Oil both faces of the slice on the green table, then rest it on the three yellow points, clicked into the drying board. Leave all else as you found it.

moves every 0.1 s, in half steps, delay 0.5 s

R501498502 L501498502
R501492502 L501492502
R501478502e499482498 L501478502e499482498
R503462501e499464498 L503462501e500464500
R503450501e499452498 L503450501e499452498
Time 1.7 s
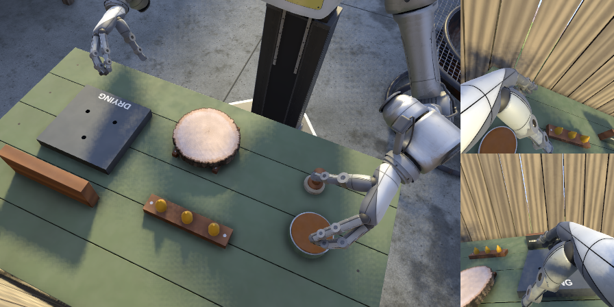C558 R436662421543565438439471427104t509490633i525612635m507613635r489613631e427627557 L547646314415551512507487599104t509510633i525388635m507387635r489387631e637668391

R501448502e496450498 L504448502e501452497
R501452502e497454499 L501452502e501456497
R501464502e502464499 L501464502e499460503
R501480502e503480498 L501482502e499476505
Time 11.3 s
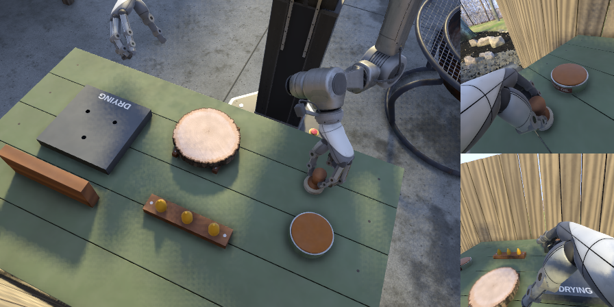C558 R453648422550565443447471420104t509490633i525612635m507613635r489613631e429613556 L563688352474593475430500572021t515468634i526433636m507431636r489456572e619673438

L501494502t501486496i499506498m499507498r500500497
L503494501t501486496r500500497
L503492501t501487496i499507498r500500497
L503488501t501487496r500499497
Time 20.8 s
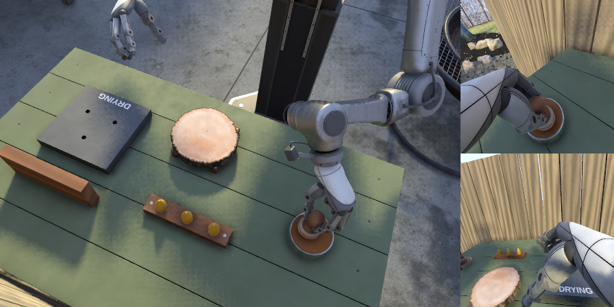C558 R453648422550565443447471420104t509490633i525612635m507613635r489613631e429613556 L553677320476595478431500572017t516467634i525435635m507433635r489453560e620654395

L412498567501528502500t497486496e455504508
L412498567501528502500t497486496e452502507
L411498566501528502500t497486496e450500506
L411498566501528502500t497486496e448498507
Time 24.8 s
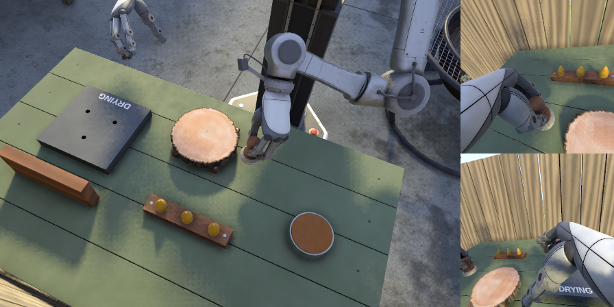C558 R453648422550565443447471420104t509490633i525612635m507613635r489613631e429613556 L523672360469595492473499596017t516467634i525435635m507434635r489453560e614656396

L567506420497470499500t495486496e510486484
L566512423499474498500t495486496e514486487
L555522434500484500500t495486496e518490492
L543530449t495486496e520492495
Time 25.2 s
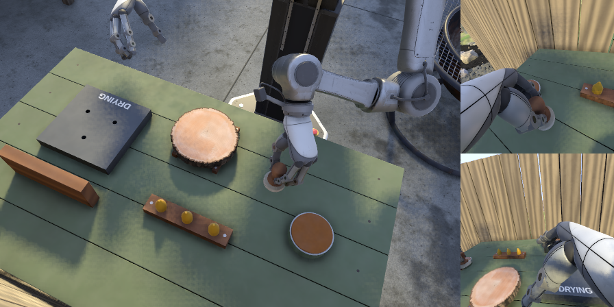C558 R453647422550565443447471420104t509490633i525612635m507613635r489613631e429613556 L538672340472595484447499585017t516467634i525435635m507434635r489453560e619653394

L526532470t495486496
L513526490t495486496
L504514500t495486496
Lt495486496i499506498
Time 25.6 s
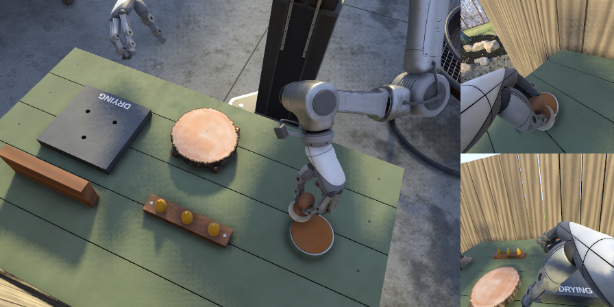C558 R453648422550565443447471420104t509490633i525612635m507613635r489613631e429613556 L551674325476595479432500574017t516467634i525435635m507434635r489453560e621651392

Lt495486496
Lt495486496
Lt495486496
Lt495486496
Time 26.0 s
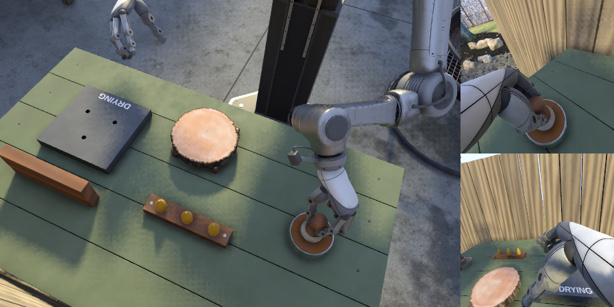C558 R453647422550565443447471420104t509490633i525612635m507613635r489613631e429613556 L557680317477595478430500572017t516467634i525435635m507434635r489453560e625650392

L501506502t495486496
Lt495486496
Lt495486496m500505498
Lt494486496
Lt494486496
L501504502t494486496
Lt494486496
Lt494486496
Lt494486496
Lt494486496
Lt494486496
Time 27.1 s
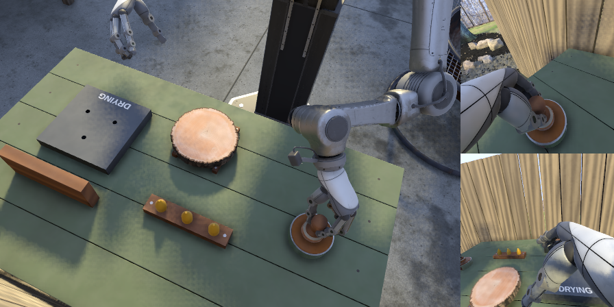C558 R453648422550565443447471420104t509490633i525612635m507613635r489613631e429613556 L557680317477595478430500572017t516467634i526435635m507434635r489453560e625650392

Lt494486496
Lt494486496
Lt494486496
Lt494486496
Lt494486496
Lt494486496
Lt494486496
Lt494486496
Lt494486496m500505499
Lt494486496
Lt494486496
Lt494486496
Lt494486495
Lt494486496
Lt494487496
Rt501503501i500496501m500496500r500496500 L492494511t494487496
Rt501507501i500493501m500493500r500493500 L480478523t494487496
Rt502510501i500491500m500490500r500490500 L460464541498504501500t494487496
Rt502510500i500491499m500490500r500490500 L441456558498510501500t494487496e467502496
Rt501509499i500491499m500489500r500490500 L429466571500518500500t494487496e465502496
Rt501509500i500490500m500489500r500490500 L425480575502524499500t494487496e464506504
Rt501509500i500490500m500489500r500489500 L423492576502528499500t494487496e466510507
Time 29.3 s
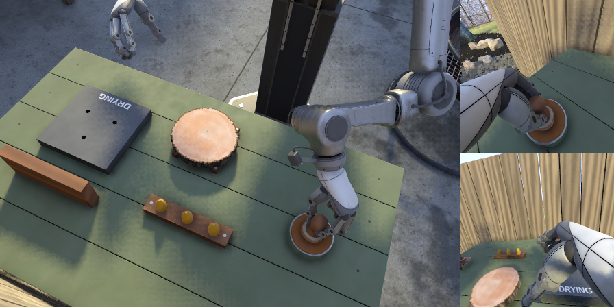C558 R453648422550565443447471420104t509491633i525611635m507612635r489612631e429613556 L556680318477595478430500572017t516467634i526435635m507433635r489453560e624651392

Rt502510500i500489500m500490500r500489500 L423498576500530500500t494487496e467510509
Rt502510500i500495500m500495500r500494500 L423500576501530502500t494487496e467508509
Rt501503500i500495500m500495500r500495500 L423498576501530502500t494487496e464506508
Rt500503500i500496500m500496500r500496500 L423498576501530502500t494487496e460506508
